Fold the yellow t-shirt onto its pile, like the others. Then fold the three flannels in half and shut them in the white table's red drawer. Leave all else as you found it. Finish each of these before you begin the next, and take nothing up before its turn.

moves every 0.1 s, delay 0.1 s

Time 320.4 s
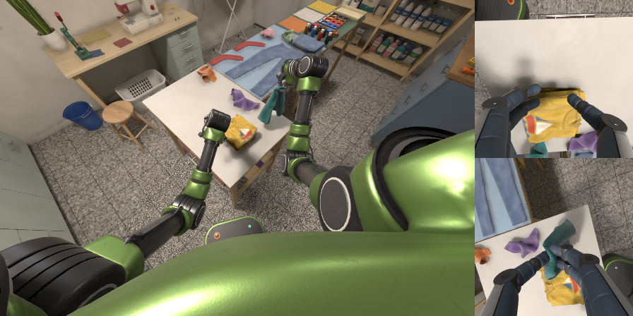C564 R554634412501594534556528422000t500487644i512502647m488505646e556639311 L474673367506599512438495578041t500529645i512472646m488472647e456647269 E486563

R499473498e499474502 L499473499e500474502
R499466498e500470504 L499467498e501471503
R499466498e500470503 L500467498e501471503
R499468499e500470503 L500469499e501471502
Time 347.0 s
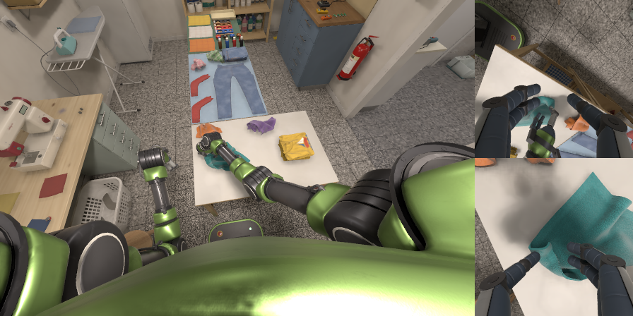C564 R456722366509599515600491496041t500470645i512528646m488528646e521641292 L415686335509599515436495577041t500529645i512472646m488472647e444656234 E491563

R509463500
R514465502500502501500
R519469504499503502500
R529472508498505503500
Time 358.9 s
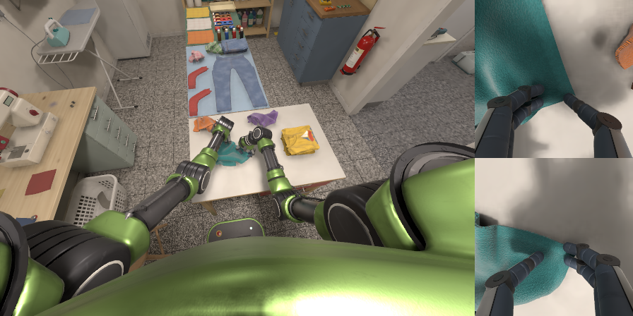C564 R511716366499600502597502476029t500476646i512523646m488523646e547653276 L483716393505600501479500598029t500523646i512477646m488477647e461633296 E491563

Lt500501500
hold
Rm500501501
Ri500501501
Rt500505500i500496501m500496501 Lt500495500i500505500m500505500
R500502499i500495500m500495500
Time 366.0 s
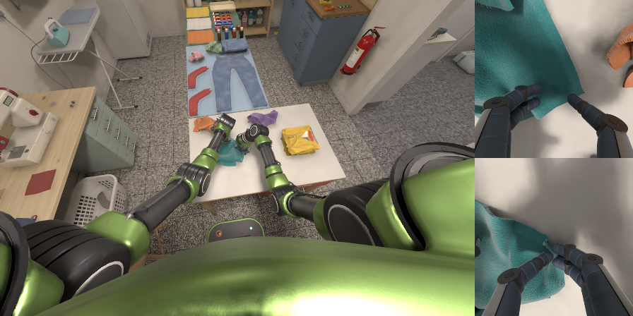C564 R508715369499600501597502476000t500490645i512505647m488504646e546652280 L482711391500600499479501598040t500529645i512472647m488472647e461634294 E491563

L497504502499500499500
hold
hold
hold
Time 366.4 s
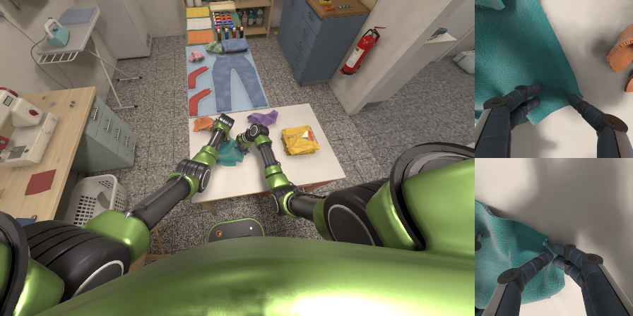C564 R508715369499600501597502476000t500490645i512505647m488504646e546652280 L481713392501600498479503598040t500529645i512472647m488472647e461631297 E491563

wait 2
L499500499
L499501499
L499502499
L500503499
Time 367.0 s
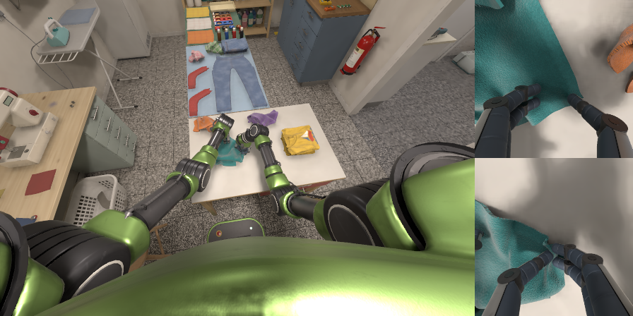C564 R508715369499600501597502476000t500490645i512505647m488504646e546652280 L481714392501600497479503598040t500529645i512472647m488472647e461631297 E491563

L500503499
L500503498
L500503498
L499503498
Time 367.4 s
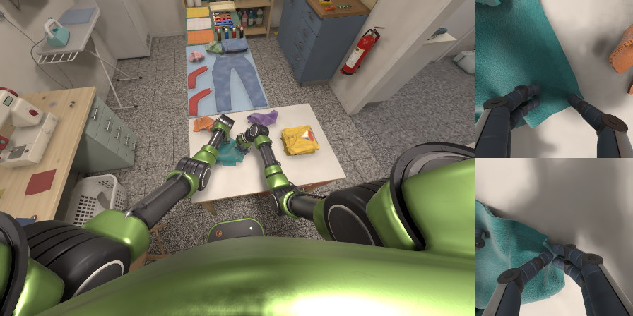C564 R508715369499600501597502476000t500490645i512505647m488504646e546652280 L481715392501600497479503598040t500529645i512472647m488472647e461630298 E491563

L499503498
L499503498
L499503498
Lt500500501
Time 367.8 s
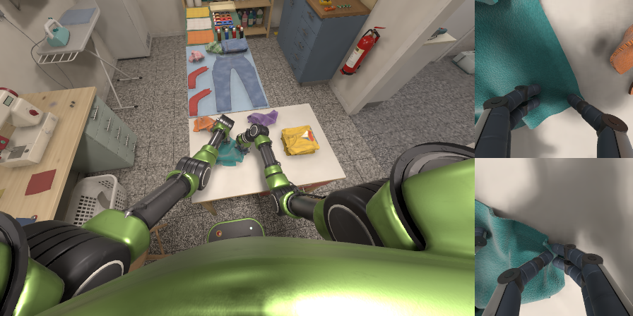C564 R508715369499600501597502476000t500490645i512505647m488504646e546652280 L481716393501600498479502598040t500529645i512472647m488472647e461630298 E491563

hold
Lm500501500
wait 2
Lt500495500i500506500m500505500
hold
Lm500505500
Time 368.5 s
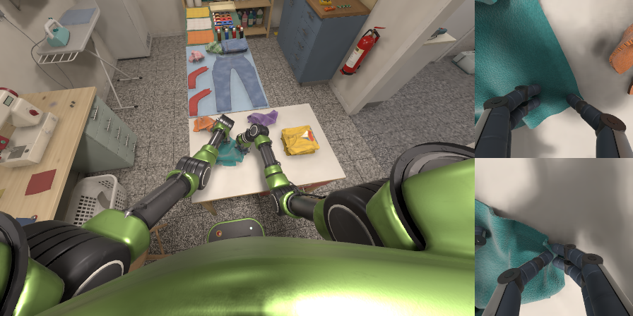C564 R508715369499600501597502476000t500490645i512505647m488504646e546652280 L481716393501600498479502598036t500527646i512474647m488473647e461630299 E491563

Lt500495500i500506500m500505500
Lt500495500i500506500m500505500
Lt500495500m500505500
Lt500495500i500506500m500505500
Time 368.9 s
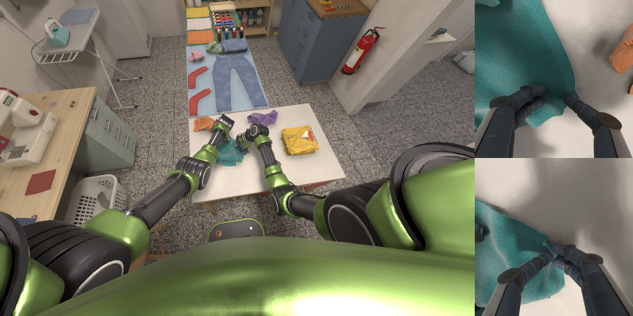C564 R508715369499600501597502476000t500490645i512505647m488504646e546652280 L481716393501600498479502598025t500522645i512480647m488479647e461630299 E491563

Lt500495500i500506500m500505500
Li500506500m500505500
Lt500496500i500506500m500505500
Lt500496500i500506500m500505500
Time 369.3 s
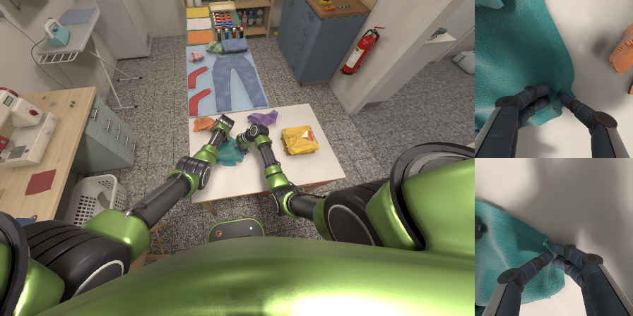C564 R508715369499600501597502476000t500490645i512505647m488504646e546652280 L481716393501600498479502598015t500517645i512485647m488484647e461630299 E491563

Lt500496500i500506500m500505500
Lt500496501i500506500m500505500
Lt500496501i500506500m500505500
Lt500495500i500506500m500506500
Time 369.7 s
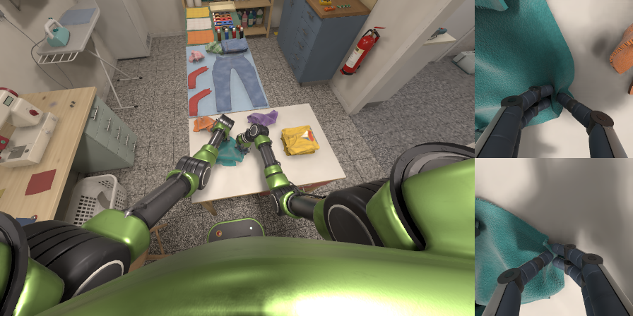C564 R508715369499600501597502476000t500490645i512505647m488504646e546652280 L481716393501600498479502598006t500513646i512491647m488489647e461630299 E491563

Lt500494500i500506500m500506500
Lt500494499i500507499m500506499
Lt500499499m500506499
L499503497i500503498m500507499
hold
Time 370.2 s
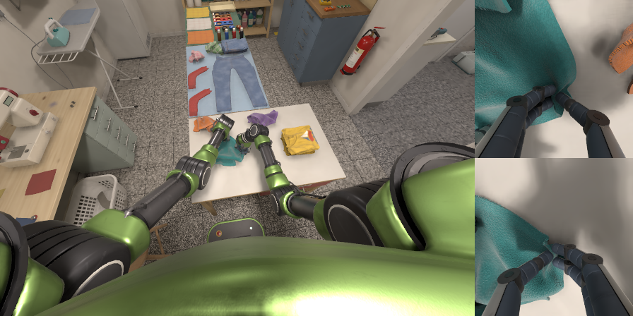C564 R508715369499600501597502476000t500490645i512505647m488504646e546652280 L481715393501600498479502598001t500512646i512495648m488494647e461630299 E491563

L499502497t500492497i500507497m500505497
Lt500482492i500515493m500512493
Lt500473486i500522489m500519489
Lt500471483i500523487m500521488
L500503497t500472484
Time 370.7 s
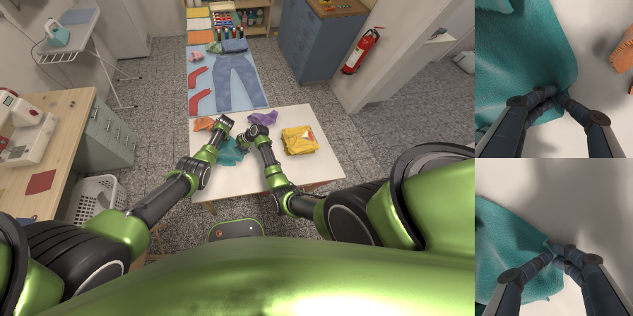C564 R508715369499600501597502476000t500490645i512505647m488504646e546652280 L481715393501600498479502598000t500511645i512496647m488495647e461630298 E491563

hold
hold
hold
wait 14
R501495499 L499497498
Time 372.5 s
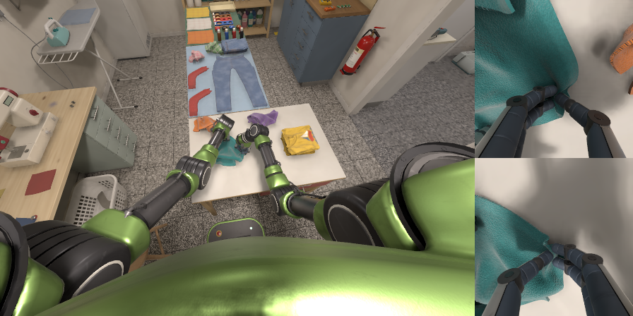C564 R508715369499600501597502476000t500490645i512505647m488504646e546652280 L481716393501600498479502598000t500510645i512496647m488495646e461630299 E491563

R502490499500499501500 L498491498
R502485499501498501500 L498485498500499499500
R502482499501498501500 L498480498500498499500
R502481499501498501500 L497477498500497499500
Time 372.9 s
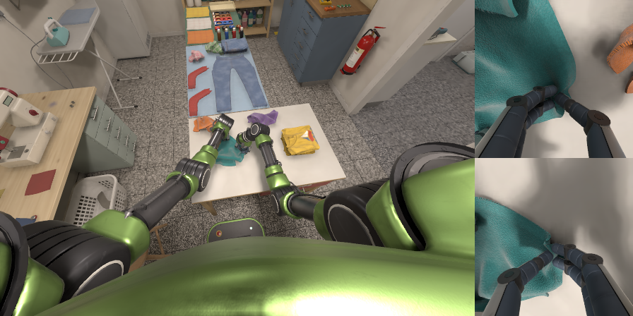C564 R508712369498600502597502477000t500490645i512505647m488504646e546652279 L480713392501600498479503598000t500510645i512496647m488495646e461631297 E491563

R502480498501497501500 L496477498500497498500
R501480498501496501500 L495477497500496498500
R499479497502494500500 L494477496500495498500
R498479496502493500500 L493478493501493498500
